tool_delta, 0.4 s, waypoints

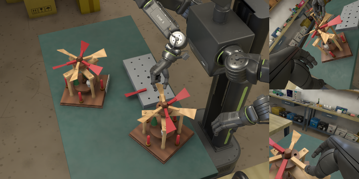R 91 988 869, 9 88 -46, -95 -7 -31, 13, tips 14 22 104, 12 57 105, 6 38 58, -9 34 52, -18 33 47. L 307 970 650, 0 100 0, 96 0 -28, 36, tips 12 -15 104, 18 -63 105, 3 -64 105, -10 -64 102, -23 -66 92. Base. Camera 1233, -1 75 66, 100 1 0

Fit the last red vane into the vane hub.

R414506467529494447501t500500500i500500500m500500503r500500504l500500502 L500500500500500500501t500500500i500500500m500500500r500499500 B500500500
